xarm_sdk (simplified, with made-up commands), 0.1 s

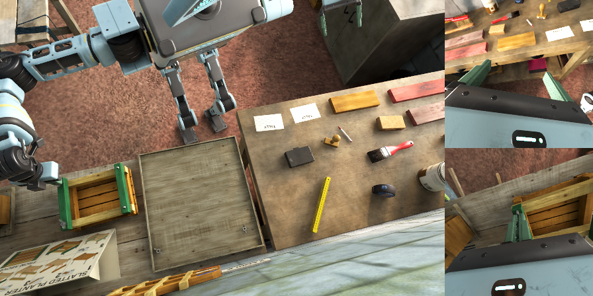R 356 -624 132, 0 -1 -100, 27 96 -1, 3. L 255 520 183, 81 -11 -58, -39 -84 -39, 110. Base. Camera 730 -250 964, -28 17 -94, 44 90 3
right.set_servo_cartesian([355.7, -623.6, 132.2, -179.5, -0.1, 164.2])
right.set_gripper_position(21)
left.set_servo_cartesian([254.7, 520.1, 183.0, -146.1, -46.1, -50.7])
left.set_gripper_position(850)
base.move(0.0, 0.0, 0.0)

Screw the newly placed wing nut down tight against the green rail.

right.set_servo_cartesian([355.6, -623.6, 129.7, -179.5, -0.1, 164.1])
right.set_gripper_position(8)
left.set_servo_cartesian([254.6, 520.1, 183.0, -146.1, -46.1, -50.7])
base.move(-0.2, -0.1, 0.0)
